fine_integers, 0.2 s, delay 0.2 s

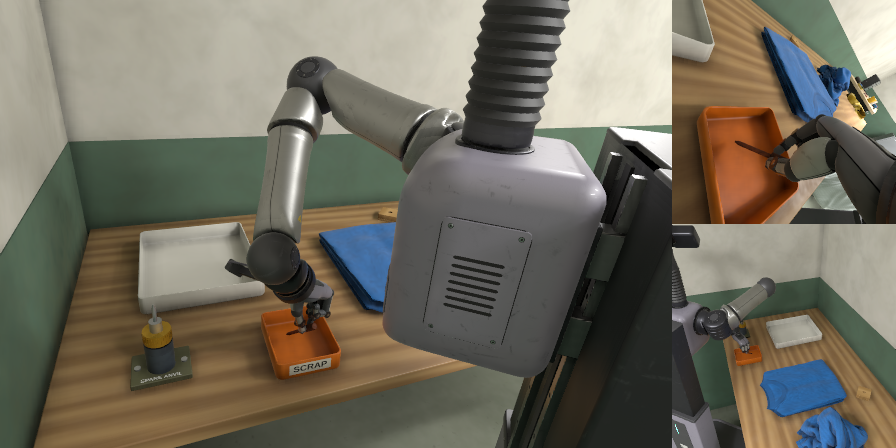R 277 -134 59, 2 -1 -100, -32 -95 0, 1, tips 14 30 105, 14 49 105, 6 37 56, -8 35 50. Base. Camera 68 414 526, 27 -86 -43, -94 -33 7
27707,-13435,5890,30961,-5153,369,62,1381,2961,10503,1360,4894,10543,573,3670,5569,-839,3490,4980,0,0,0

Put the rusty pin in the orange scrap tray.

27496,-13304,1925,30976,-5149,379,45,1335,3736,10208,1461,4186,10241,573,3767,5472,-841,3484,4908,9,-2,2
